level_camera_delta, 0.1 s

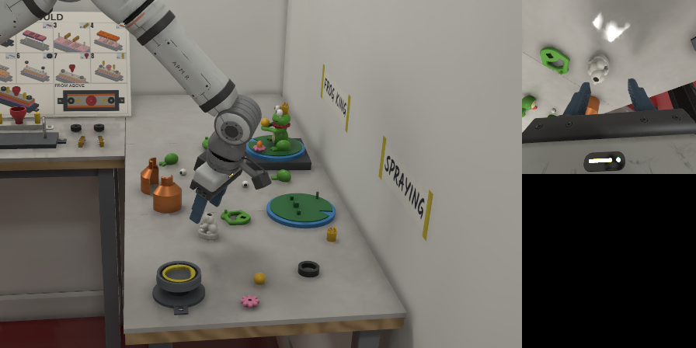R -78 656 1303, -26 92 29, -50 13 -86, 58. Camera 732, 2 41 91, 100 -4 0

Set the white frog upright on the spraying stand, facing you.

R502495507490474485500
